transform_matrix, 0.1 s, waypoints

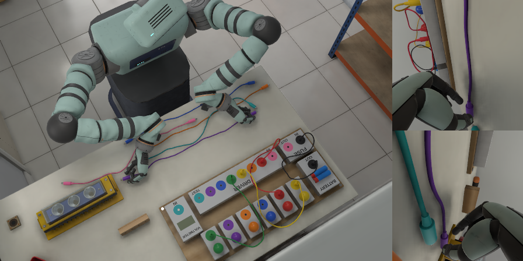R 522 -287 860, -10 -78 -62, 98 -17 6, 10, tips 13 23 104, 13 56 106, 5 36 62. L 534 203 858, 4 79 -61, -100 1 -6, 10, tips 13 -23 104, 13 -56 105, 6 -36 63. Base. Camera 982 -268 2180, -34 19 -92, 50 86 -1
right matrix: 0.152 0.983 -0.099 0.522 0.599 -0.172 -0.782 -0.287 -0.786 0.059 -0.615 0.860; gripper: 0.010; thumb: 0.013 0.023 0.104; index: 0.013 0.056 0.106; middle: 0.005 0.036 0.062
left matrix: 0.041 -0.998 0.045 0.534 -0.614 0.010 0.789 0.203 -0.788 -0.060 -0.612 0.858; gripper: 0.010; thumb: 0.013 -0.023 0.104; index: 0.013 -0.056 0.105; middle: 0.006 -0.036 0.063
base: 0.000 0.000 0.000

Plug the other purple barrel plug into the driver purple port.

right matrix: 0.152 0.984 -0.088 0.521 0.612 -0.163 -0.774 -0.286 -0.776 0.064 -0.627 0.851; gripper: 0.011; thumb: 0.012 0.024 0.104; index: 0.014 0.055 0.106
left matrix: 0.041 -0.998 0.045 0.533 -0.615 0.010 0.788 0.203 -0.787 -0.060 -0.614 0.849; gripper: 0.011; thumb: 0.012 -0.023 0.105; middle: 0.006 -0.037 0.061
